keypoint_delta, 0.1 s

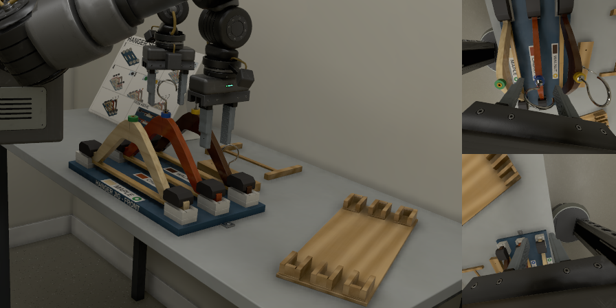R 0 317 1069, 0 100 0, -73 0 -68, 40. L -121 317 1361, 0 100 0, 92 0 40, 60. Base. Camera 1359, 3 30 95, 100 -9 0

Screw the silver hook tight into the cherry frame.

R500500500 L501500500471500534526500466 B500500500
